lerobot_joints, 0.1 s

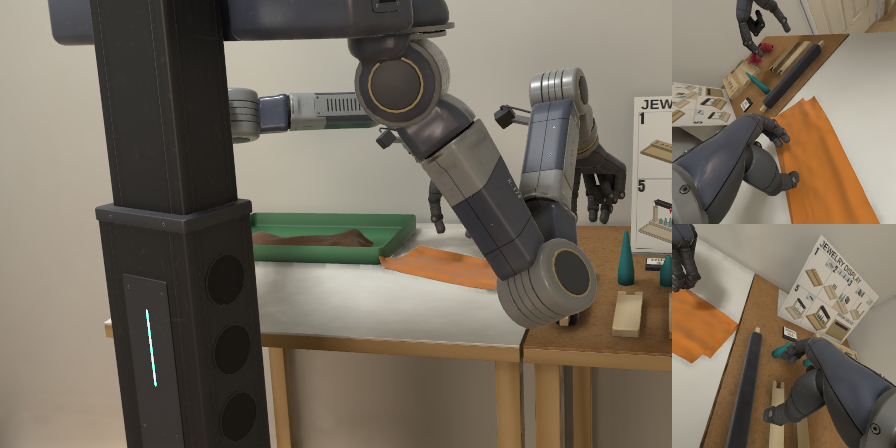R joints 65 35 -60 118 29 -94 14, 457 -270 913, 0 0 -100, 100 0 0, 80, tips 15 -1 125, 24 94 125, 6 94 125, -10 40 66, -21 39 60. L joints 23 72 -85 66 99 -62 -51, 536 11 855, -1 1 -100, -8 100 1, 45, tips 15 -17 124, 24 -77 126, 7 -77 126, -10 -40 66, -21 -39 59. Torso joints 548. Base. Camera -875 -887 1281, 75 62 -24, 63 -78 -7
{"right_j1.pos": 64.7, "right_j2.pos": 35.4, "right_j3.pos": -59.9, "right_j4.pos": 117.8, "right_j5.pos": 29.4, "right_j6.pos": -94.0, "right_j7.pos": 14.3, "right_grip.pos": 83, "right_thumb_x.pos": 14.8, "right_thumb_y.pos": -0.7, "right_thumb_z.pos": 124.6, "right_index_x.pos": 23.8, "right_index_y.pos": 94.0, "right_index_z.pos": 125.3, "right_middle_x.pos": 6.2, "right_middle_y.pos": 94.3, "right_middle_z.pos": 125.0, "right_ring_x.pos": -9.8, "right_ring_y.pos": 40.1, "right_ring_z.pos": 65.8, "right_little_x.pos": -21.3, "right_little_y.pos": 39.2, "right_little_z.pos": 59.6, "left_j1.pos": 23.4, "left_j2.pos": 71.8, "left_j3.pos": -85.2, "left_j4.pos": 66.3, "left_j5.pos": 99.1, "left_j6.pos": -61.6, "left_j7.pos": -50.7, "left_grip.pos": 47, "left_thumb_x.pos": 14.6, "left_thumb_y.pos": -16.8, "left_thumb_z.pos": 124.4, "left_index_x.pos": 24.0, "left_index_y.pos": -77.2, "left_index_z.pos": 125.5, "left_middle_x.pos": 6.6, "left_middle_y.pos": -77.3, "left_middle_z.pos": 125.6, "left_ring_x.pos": -9.6, "left_ring_y.pos": -40.1, "left_ring_z.pos": 66.1, "left_little_x.pos": -21.4, "left_little_y.pos": -39.3, "left_little_z.pos": 59.3, "t1.pos": 548.5, "forward.pos": 0.0, "left.pos": 0.0, "turn_left.pos": 0.0}

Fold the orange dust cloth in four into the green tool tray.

{"right_j1.pos": 64.7, "right_j2.pos": 35.4, "right_j3.pos": -59.9, "right_j4.pos": 117.8, "right_j5.pos": 29.4, "right_j6.pos": -94.0, "right_j7.pos": 14.4, "right_grip.pos": 83, "right_thumb_x.pos": 14.9, "right_thumb_y.pos": -0.3, "right_thumb_z.pos": 124.4, "right_index_x.pos": 23.7, "right_index_y.pos": 94.2, "right_index_z.pos": 125.3, "right_middle_x.pos": 6.1, "right_middle_y.pos": 94.6, "right_middle_z.pos": 124.9, "right_ring_x.pos": -9.8, "right_ring_y.pos": 40.0, "right_ring_z.pos": 65.8, "right_little_x.pos": -20.6, "right_little_y.pos": 38.6, "right_little_z.pos": 59.4, "left_j1.pos": 21.5, "left_j2.pos": 69.6, "left_j3.pos": -84.7, "left_j4.pos": 63.7, "left_j5.pos": 99.5, "left_j6.pos": -62.3, "left_j7.pos": -56.2, "left_grip.pos": 47, "left_thumb_x.pos": 14.7, "left_thumb_y.pos": -16.7, "left_thumb_z.pos": 124.4, "left_index_x.pos": 24.0, "left_index_y.pos": -77.2, "left_index_z.pos": 125.5, "left_middle_x.pos": 6.5, "left_middle_y.pos": -77.3, "left_middle_z.pos": 125.6, "left_ring_x.pos": -9.7, "left_ring_y.pos": -40.1, "left_ring_z.pos": 66.2, "left_little_x.pos": -20.8, "left_little_y.pos": -39.5, "left_little_z.pos": 58.4, "t1.pos": 548.4, "forward.pos": -0.1, "left.pos": 0.0, "turn_left.pos": 0.0}
